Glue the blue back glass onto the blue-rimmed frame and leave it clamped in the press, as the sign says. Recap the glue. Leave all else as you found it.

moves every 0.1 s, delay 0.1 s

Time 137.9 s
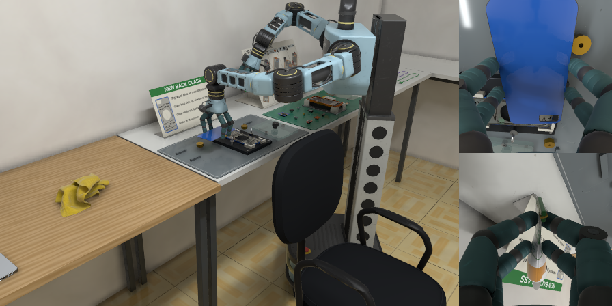C525 R513631719454588490528503404000t519496629i519509630m481513629r481489630e578565788 L487651624499600500418500557069t518541631i519455631m481456631r481542631e545592574

L528500516501448500500
L528499516500448499500
L528500516500448499500
L528499516500449499500
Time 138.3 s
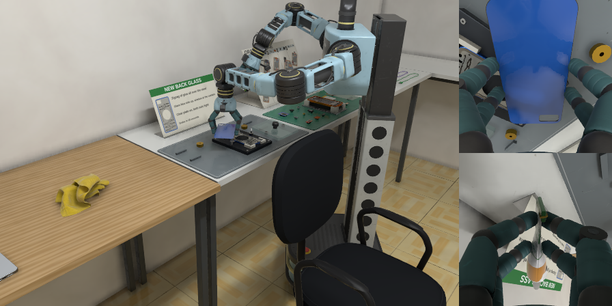C525 R513631719454588490528503404000t519496629i519509630m481513629r481489630e578565788 L496651629499600500400499506069t518541631i519455631m481456631r481542631e547592572

L528500516501449500500
L528500516501450500500
L527502516501453500500
L526504516500458500500
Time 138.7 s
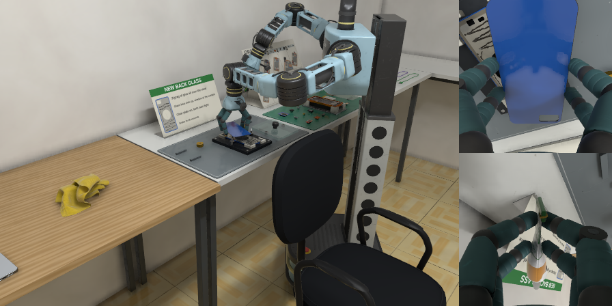C525 R513631719454588490528503404000t519496629i519509630m481513629r481489630e578565788 L504651634499600500411499454069t518541631i519455631m481456631r481542631e548594571

L523508514500469499500
L519510511
L512508507
L507505503
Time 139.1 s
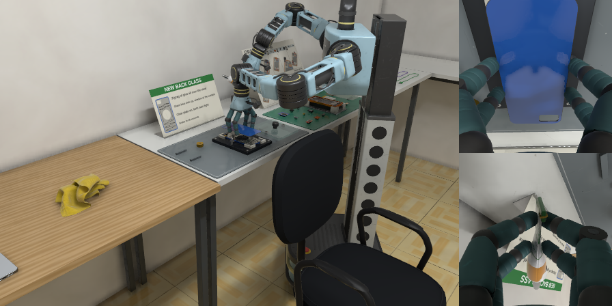C525 R513631719454588490528503404000t519496629i519509630m481513629r481489630e578565788 L510654638500600500430499429069t518541631i519455631m481456631r481542631e548596571

L503502501501499500500
hold
hold
L501499500500500500500
